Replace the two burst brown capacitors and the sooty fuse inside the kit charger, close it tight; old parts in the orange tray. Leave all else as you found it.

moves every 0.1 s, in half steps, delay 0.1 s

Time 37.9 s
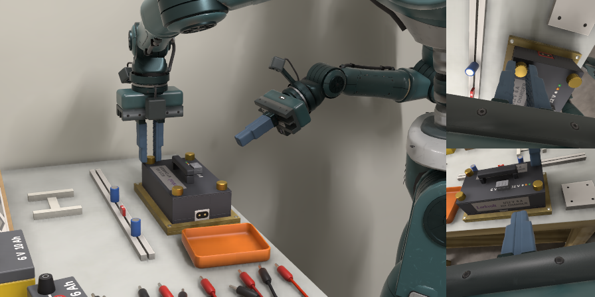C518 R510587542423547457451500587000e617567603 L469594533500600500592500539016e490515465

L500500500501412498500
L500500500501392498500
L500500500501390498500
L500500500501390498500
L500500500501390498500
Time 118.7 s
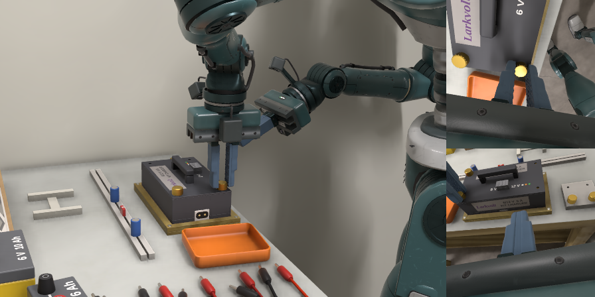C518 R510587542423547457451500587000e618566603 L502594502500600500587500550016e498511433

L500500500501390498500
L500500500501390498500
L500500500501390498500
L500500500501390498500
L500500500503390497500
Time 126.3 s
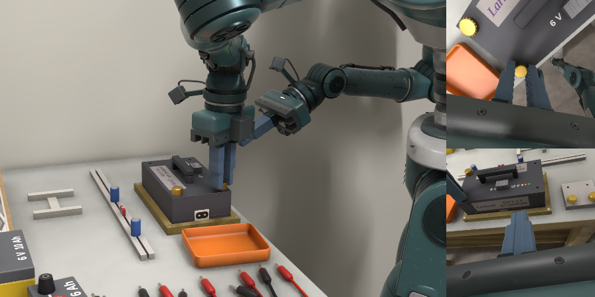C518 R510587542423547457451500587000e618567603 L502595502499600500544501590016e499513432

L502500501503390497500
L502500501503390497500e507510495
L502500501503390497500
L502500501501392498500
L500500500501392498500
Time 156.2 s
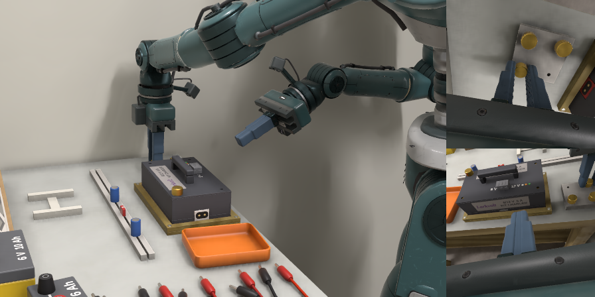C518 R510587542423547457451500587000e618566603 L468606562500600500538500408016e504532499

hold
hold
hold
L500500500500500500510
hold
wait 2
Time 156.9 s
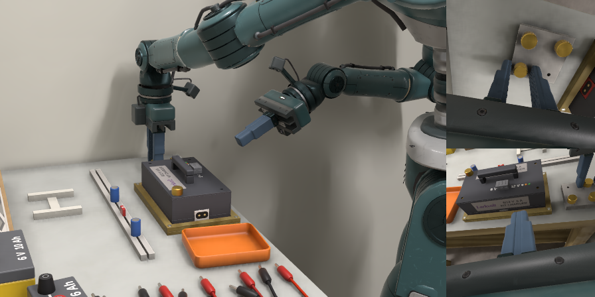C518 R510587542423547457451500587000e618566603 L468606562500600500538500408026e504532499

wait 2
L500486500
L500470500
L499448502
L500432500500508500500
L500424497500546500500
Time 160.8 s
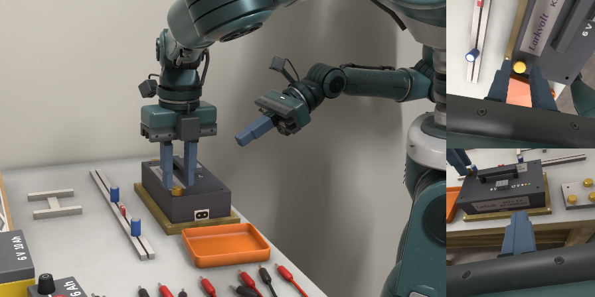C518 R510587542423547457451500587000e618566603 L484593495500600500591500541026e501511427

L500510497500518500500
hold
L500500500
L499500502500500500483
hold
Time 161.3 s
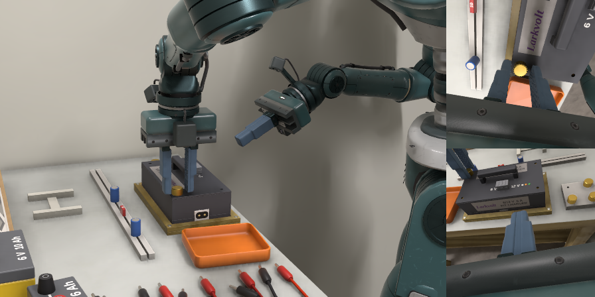C518 R510587542423547457451500587000e618566603 L484595495500600500594500533021e501512428

L500500500
hold
hold
L500500500500500500493
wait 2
L500500500500456500500
L500500500500410500500e501502498
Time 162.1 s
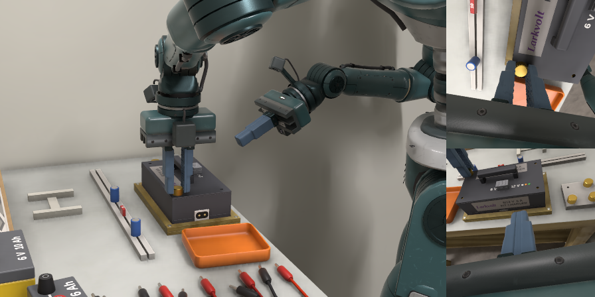C518 R510587542423547457451500587000e618566603 L484595495500600500590500544016e502512428

L500500500501392498500
L500500500501392498500
L500500500501390498500
L500500500501390498500
L500500500501388498500
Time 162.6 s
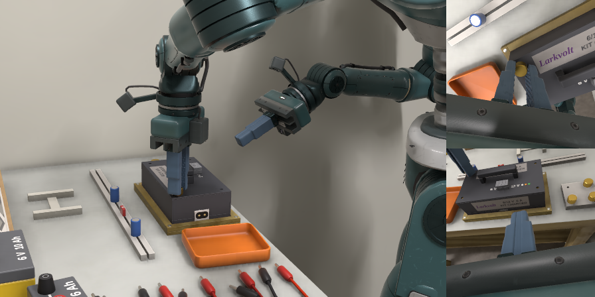C518 R510587542423547457451500587000e618566603 L484595495500600499513501599016e502515427

L500500500501390498500
L500500500503390500500
L500500500503390500500e504504495
L501500498503390500500
L501500498503390500500
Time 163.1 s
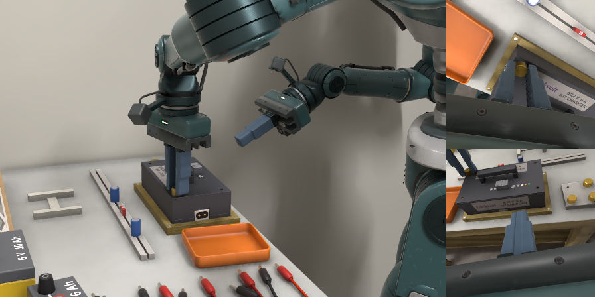C518 R510587542423547457451500587000e618567603 L484595495500600499423500564016e503517427

L501500498503390500500
L501500498500390500500
L501500498500390500500
L501500498500392500500
L501500498501390498500
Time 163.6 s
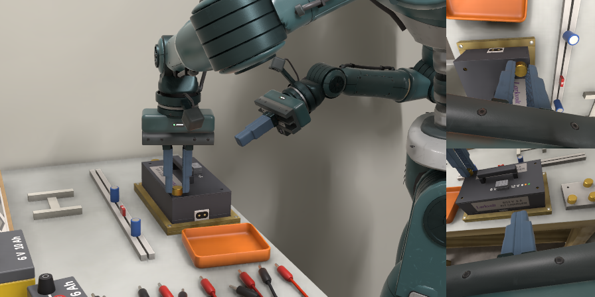C518 R510587542423547457451500587000e617567603 L484595495500600500404500471016e505520426

L501500498501390498500e504506498
L501500498501390498500
L501500498500390497500
L501500498500390497500
L501500498501390498500
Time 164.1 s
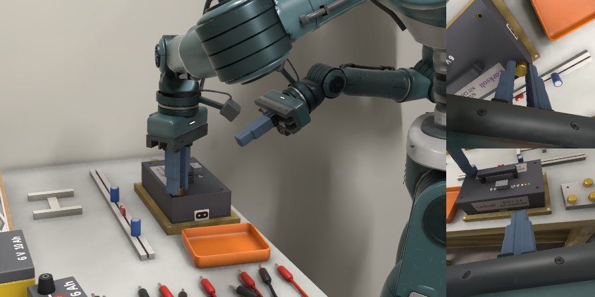C518 R510587542423547457451500587000e618567603 L484595495499600499473499404016e507523426

L501500498501392498500
L501500498501390498500
L501500498503390500500e505506497
L501500498503390500500
L500500500503390500500
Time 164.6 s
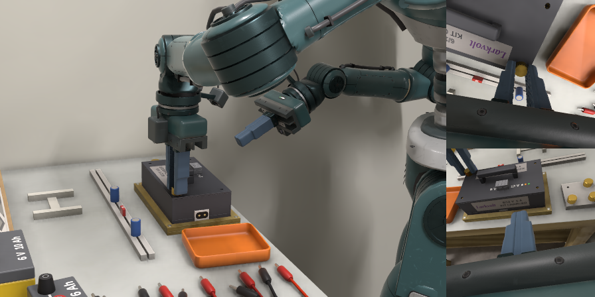C518 R510587542423547457451500587000e617567603 L484594495500600499566500425016e508526426

L500500500503390500500
L500500500503390500500
L500500500503398500510
L500500500500436500500
L502500501500476500500
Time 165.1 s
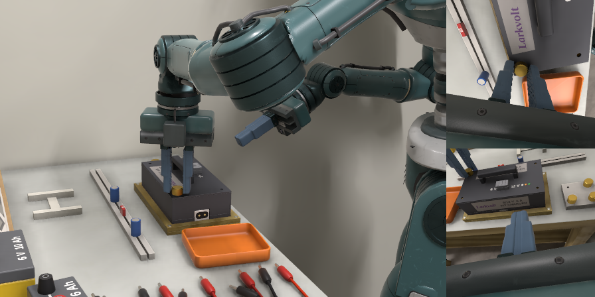C518 R510587542423547457451500587000e617567603 L484594495500600500600500502026e511530426

hold
L500500500500508500500
L500500500500544500500
L500500500500584500500
L500500500500606500500e490480499
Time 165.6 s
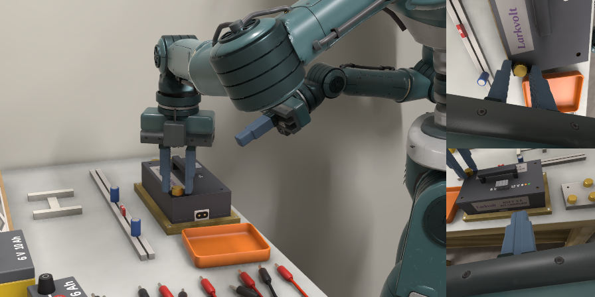C518 R510587542423547457451500587000e617567603 L484595495500600500596500473026e510529426

L499500502500608503500
L500500500500608503500
L500500500499610502500
L500500500500612500500
L500500500500610500500
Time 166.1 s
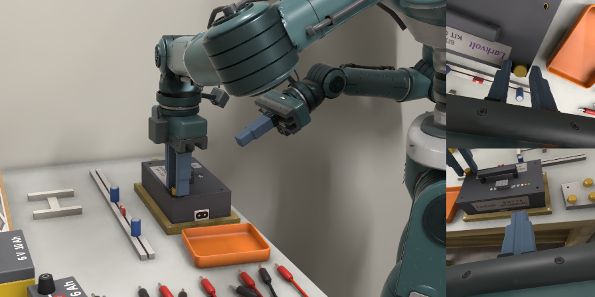C518 R510587542423547457451500587000e618566603 L484595495500600500530500405026e508525426

L498500499499610502500
L500500500499608502500
L500500500500608500500e492484501
L500500500500610500500
L500500500499610502500
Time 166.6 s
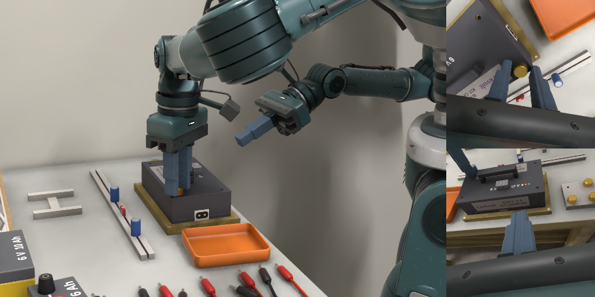C518 R510587542423547457451500587000e618566603 L484595495500600500436500423026e506521426

L502500501499608502500
L502500501500610500500
L500498500500610500500
L498500499500610500500
L500500500502610501500
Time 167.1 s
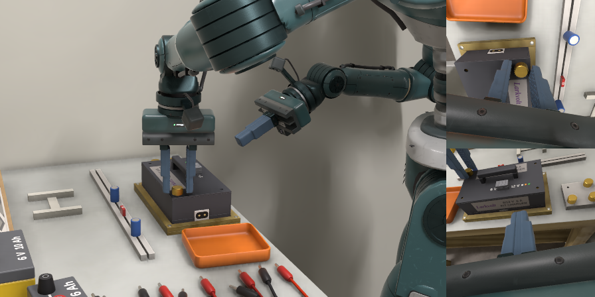C518 R510587542423547457451500587000e618566603 L484594495500600500401500511026e505519426

L500500500499610502500e492482501
L500500500499610502500
L500500500500610500500
L501500498500608500500
L500500500500608500500
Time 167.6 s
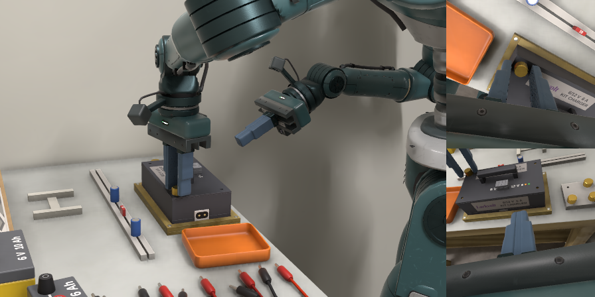C518 R510587542423547457451500587000e618566603 L484595495500600500456500590026e503516427

L500500500499608502500
L500500500499610502500
L500500500500610500500
L500500500500610500500
L499500502500610500500
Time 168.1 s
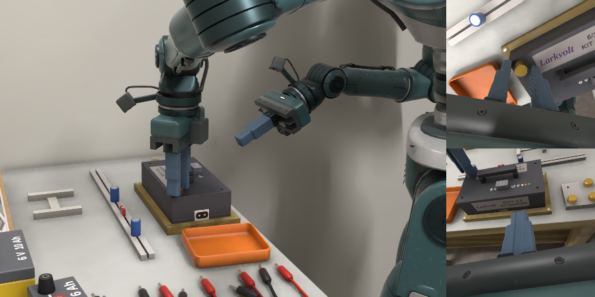C518 R510587542423547457451500587000e618566603 L484595495500600500551500586026e502514427

L500500500499610502500e492484506
L500500500499602502500
L500500500500564500500
L500500500500526500500
hold
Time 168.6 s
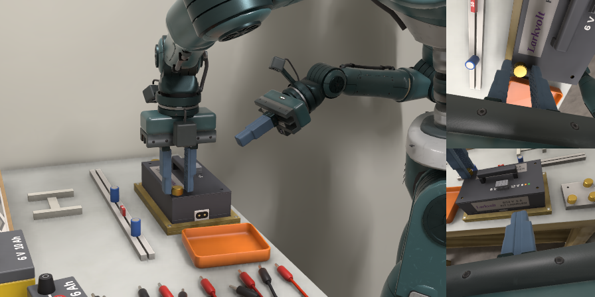C518 R510587542423547457451500587000e618566603 L484595495500600500594500534026e501511428

L500500500500500500483
hold
hold
hold
hold
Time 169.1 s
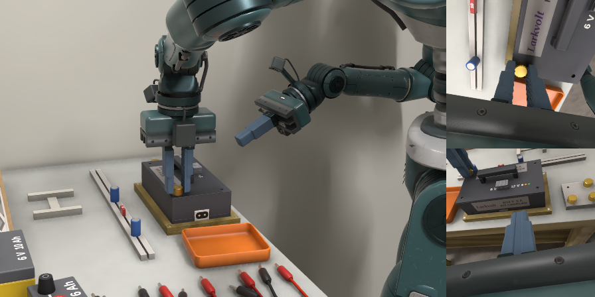C518 R510587542423547457451500587000e618566603 L484595495500600500594500534016e501511428

hold
L500500500500456500500
L500500500501412498500
L500500500501392498500
L500500500501390498500
L500500500501390498500
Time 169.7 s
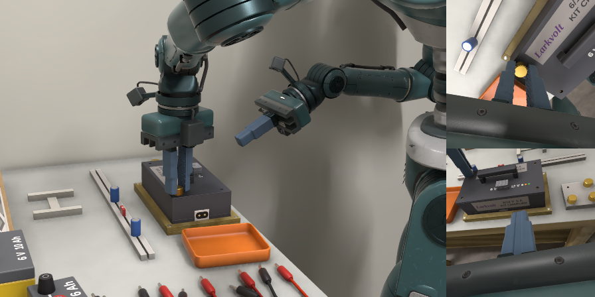C518 R510587542423547457451500587000e618566603 L484595495500600500559500581016e502513427

L500500500501390498500
L500500500501392498500
L500500500501390498500e504504495
L500500500503390500500
L500500500503390500500
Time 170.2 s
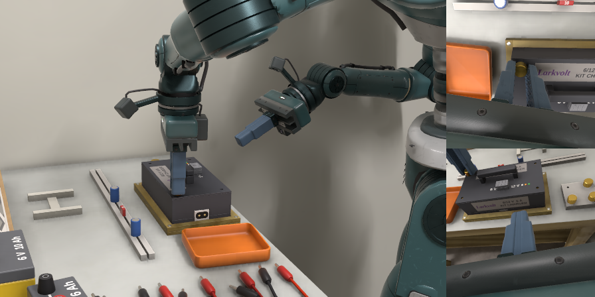C518 R510587542423547457451500587000e618566603 L484595495500600499464501593016e503516427

L500500500503390500500
L501500498503390500500
L501500498503390500500
L501500498502390501500
L501500498500390500500e503504497
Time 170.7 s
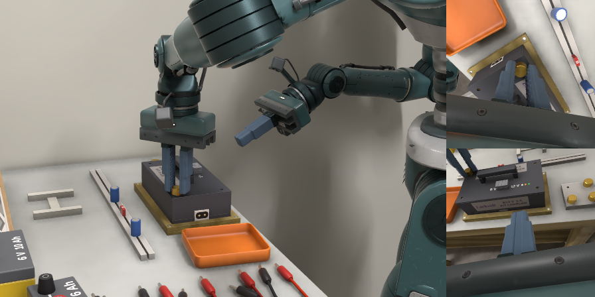C518 R510587542423547457451500587000e618566603 L484595495500600500402500520016e505519426

L501500498500392500500
L501500498500392500500
L501500498501390498500
L500500500501390498500
L500500500501390498500
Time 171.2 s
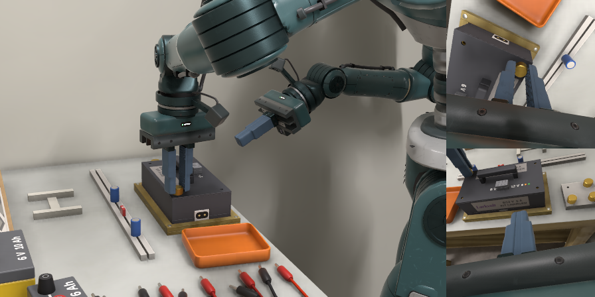C518 R510587542423547457451500587000e618566603 L484594495500600500430500429016e506522426

L500500500501390498500
L501500498501390498500
L501500498501390498500e504506498
L500500500503392497500
L500500500504390498500
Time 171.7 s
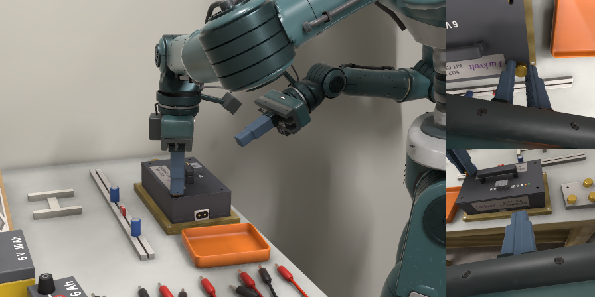C518 R510587542423547457451500587000e618566603 L484594495500600499522499402016e507525426

L500500500503390500500
L500500500503390500500
L500500500503390500500
L500500500503390500500
L500500500500398500510e506508500
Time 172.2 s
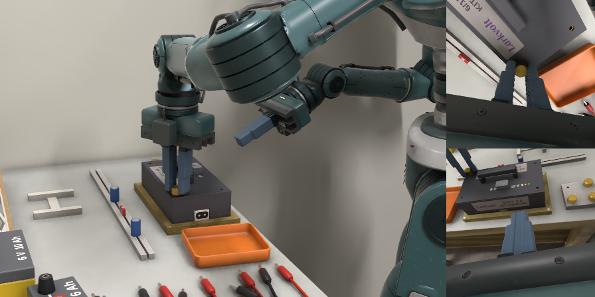C518 R510587542423547457451500587000e617566603 L484594495500600500594500465016e510529426

L500500500500434500500
hold
hold
L500500500500508500500
L500500500500544500500
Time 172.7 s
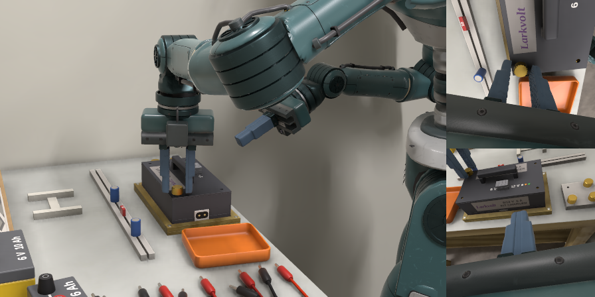C518 R510587542423547457451500587000e618566603 L484594495500600500600500503026e510529426

L500500500500584500500
L500500500499604502500
L500500500499610502500
L500500500500610500500
L500500500500610500500
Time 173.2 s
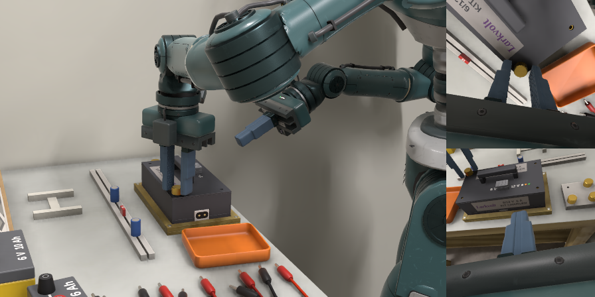C518 R510587542423547457451500587000e618566603 L484594495500600500571500430026e509526426

L500500500502608501500
L500500500500610503500
L500500500499608502500e491482498
L502500501499610502500
L500500500500610500500
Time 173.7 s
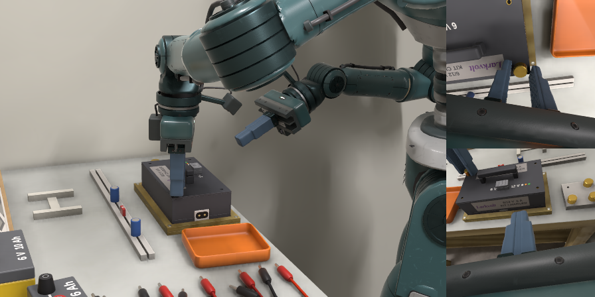C518 R510587542423547457451500587000e618566603 L484595495500600500481500402026e507522426

L500500500500610500500
L498500499499610502500
L500500500499608502500
L502500501500610500500
L500500500500610500500
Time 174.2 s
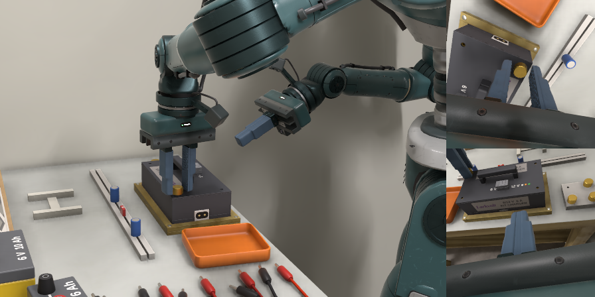C518 R510587542423547457451500587000e618566603 L484595495500600500407500463026e505520426

L500500500500610500500
L500500500499610502500e492482501
L500500500499610502500
L500500500500608500500
L500500500500608500500
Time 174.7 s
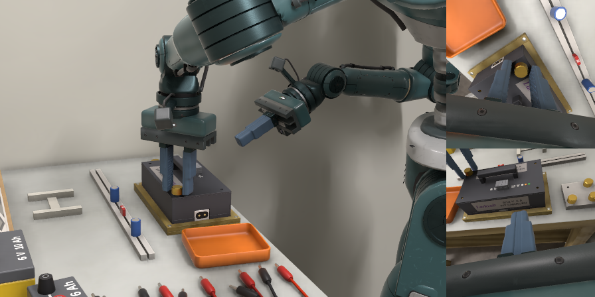C518 R510587542423547457451500587000e618566603 L484594495500600500419500558026e504517427

L500500500500610500500
L500500500499610502500
L500500500499608502500
L500500500500610500500
L500500500500610500500
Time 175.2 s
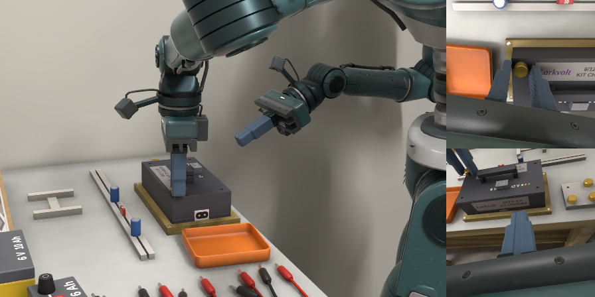C518 R510587542423547457451500587000e618566603 L484595495500600500504500600026e503514427

L501500498500610500500
L500498500500610500500e493482502
L500500500499608502500
L499500502500602503500
L500500500500566500500
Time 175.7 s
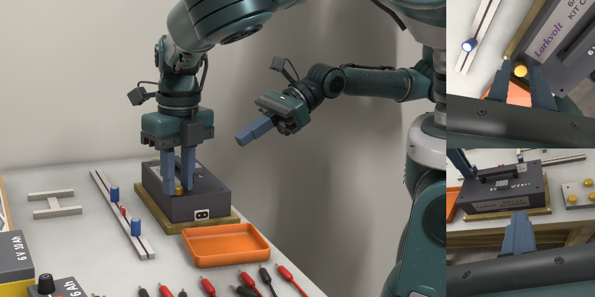C518 R510587542423547457451500587000e618566603 L484595495500600500586500551026e501511428

L500500500500526500500
hold
L500500500500500500483
hold
hold
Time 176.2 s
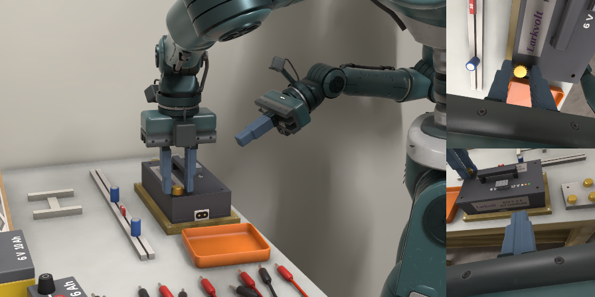C518 R510587542423547457451500587000e618566603 L484595495500600500594500533019e501511428

hold
hold
hold
L500500500500454500500
L500500500501410498500
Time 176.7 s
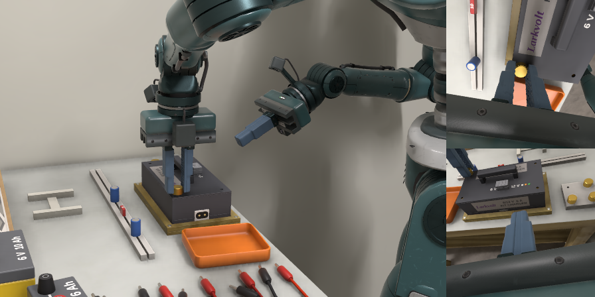C518 R510587542423547457451500587000e618566603 L484594495500600500590500544016e501511428

L500500500501392498500
L500500500501392498500
L500500500501390498500
L500500500501390498500
L500500500501392498500e503504497
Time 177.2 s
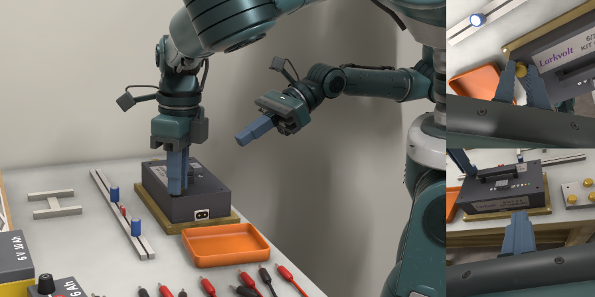C518 R510587542423547457451500587000e618566603 L484594495499600499513501599016e503515427

L500500500501390498500
L500500500503390500500
L500500500503390500500
L500500500503390500500
L501500498503390500500
